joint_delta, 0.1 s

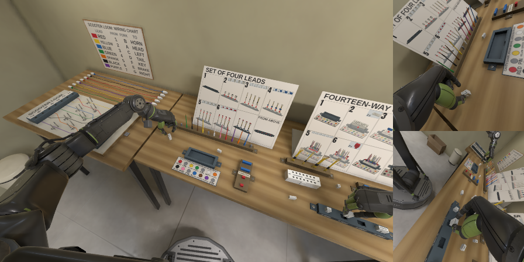R joints 61 94 -96 86 140 -57 -109, 292 -492 854, 1 0 -100, 30 95 1, 5, tips 15 32 124, 16 60 125, 7 44 66, -10 42 58, -21 41 53. L joints 54 35 -55 67 83 -59 -42, 583 190 854, -1 0 -100, -53 85 0, 13, tips 15 -27 125, 15 -66 125, 7 -44 74, -10 -40 66, -21 -39 60. Torso joints 461. Base. Head 6 49. Camera 100 6 1427, 66 7 -75, 10 -99 0

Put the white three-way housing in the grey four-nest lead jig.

R498497498495506499495495t501506498i501494498m500500500r500500499l500500500 L500500500500500500500499t500500499i499499500m500500500r500500500l500500500 B500500500
